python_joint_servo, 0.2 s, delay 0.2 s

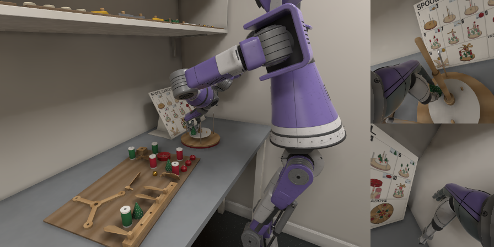R joints -63 132 30 108 25 -79 140, 490 -400 172, 27 -32 -91, 59 -69 42, 96, tips 15 -12 123, 21 106 124, 4 106 125, -13 107 122. L joints 81 14 -108 96 27 -76 125, 450 -48 78, 6 -21 -98, -94 -33 2, 9, tips 15 -29 124, 15 -63 125, 7 -44 63, -10 -42 56. Torso joints 521. Base. Camera -135 899 501, 53 -78 -33, -84 -54 -4
right.servo_j([-1.108, 2.305, 0.526, 1.882, 0.437, -1.380, 2.451])
right.gripper.move(0.096)
right.move_thumb(0.015, -0.012, 0.123)
right.move_index(0.021, 0.106, 0.124)
right.move_middle(0.004, 0.106, 0.125)
right.move_ring(-0.013, 0.107, 0.122)
left.servo_j([1.410, 0.236, -1.889, 1.668, 0.468, -1.331, 2.181])
left.gripper.move(0.009)
left.move_thumb(0.015, -0.029, 0.124)
left.move_index(0.015, -0.063, 0.125)
left.move_middle(0.007, -0.044, 0.063)
left.move_ring(-0.010, -0.042, 0.056)
torso.move(0.521)
base.move(0.000, 0.000, 0.000)

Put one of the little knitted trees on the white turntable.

left.gripper.move(0.010)
left.move_thumb(0.015, -0.028, 0.124)
left.move_index(0.015, -0.064, 0.125)
left.move_middle(0.007, -0.043, 0.063)
